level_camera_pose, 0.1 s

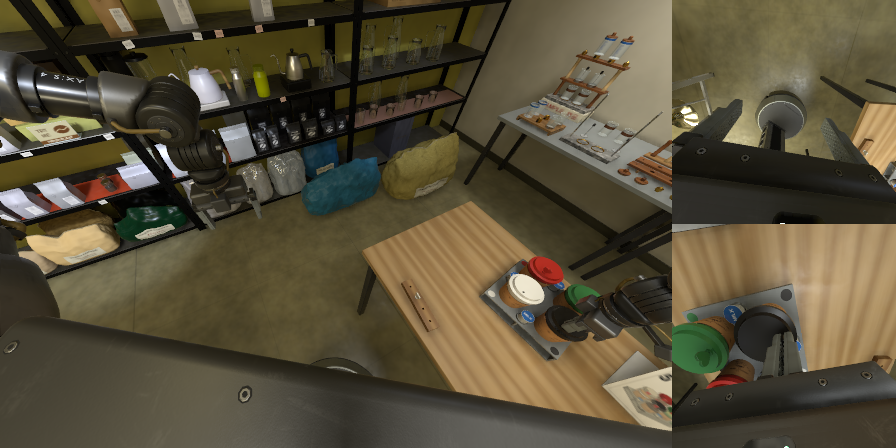R 618 630 144, 1 100 0, -83 1 -55, 3. L -264 463 371, 1 100 0, 95 -1 30, 110. Base. Camera 774, 0 80 61, 100 0 0
R654658286501600500417501445003 L434616343501600500595499530110 B500500500

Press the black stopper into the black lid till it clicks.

R655656286500600500417500445000 L434616343500600500595500530110
